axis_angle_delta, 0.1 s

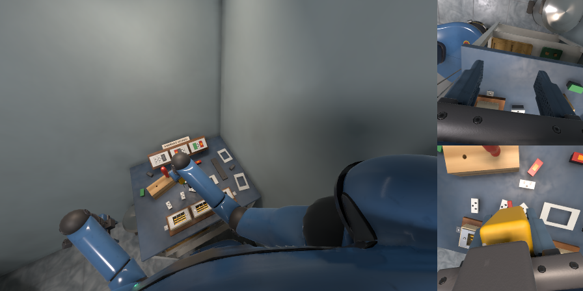R 505 74 234, 26 18 -95, 57 -82 0, 46. L 341 400 175, 0 0 -100, 99 17 0, 72. Base. Camera 104 -21 932, 60 -18 -78, -28 -96 0

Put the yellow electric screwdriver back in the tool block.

right position: 1.9 4.7 0.4; rotation: -0.07 -0.23 -0.97 2.1; gripper: 3.6
left position: 0.0 0.0 0.0; rotation: -0.39 -0.91 -0.14 0.2
base: 0.0 0.0 0.0
